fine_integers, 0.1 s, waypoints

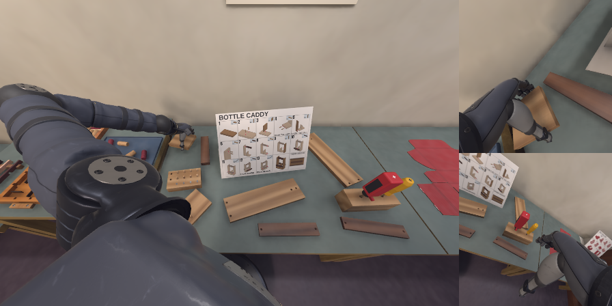R 471 -361 316, 0 0 -100, 88 48 0, 96, tips 15 -12 123, 21 106 124, 4 106 125, -13 107 122, -28 104 102. L 395 580 63, 1 3 -100, -93 -37 -2, 93, tips 16 10 123, 21 -98 125, 4 -98 125, -13 -99 122, -27 -86 110. Base. Head 40 51. Camera 108 49 647, 48 41 -77, 64 -77 0
47057,-36075,31638,-16039,-27004,48,9600,1496,-1207,12305,2111,10566,12423,395,10634,12532,-1254,10670,12162,-2815,10437,10222,39521,57969,6348,-25811,17443,108,9320,1560,1044,12346,2083,-9755,12454,381,-9797,12519,-1261,-9855,12208,-2667,-8620,10999,0,0,0,6993,8861

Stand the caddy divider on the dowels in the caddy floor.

47045,-36087,31660,-16090,-26964,-111,9600,1492,-1201,12307,2113,10562,12425,393,10631,12533,-1256,10666,12164,-2816,10434,10224,39212,53533,10817,-28021,15960,231,7822,1603,-3294,12588,2010,-7295,12543,413,-8135,12435,-1240,-9435,12294,-2753,-8968,10855,0,0,-6,6806,8888
